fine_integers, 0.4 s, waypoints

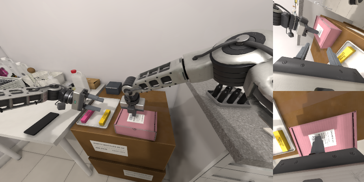R 476 52 820, 21 -2 -98, -11 -99 0, 0. L 465 230 883, 14 -90 -42, -6 42 -91, 60. Base. Camera 128 8 1206, 83 7 -55, 9 -100 0
47622,5168,81985,31060,-1762,3306,0,46514,23016,88251,-1938,25752,-16446,5988,0,0,0

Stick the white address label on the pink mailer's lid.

47169,856,81396,31066,-1781,3292,0,46532,22905,88240,-1894,25788,-16423,5989,0,-4,-2
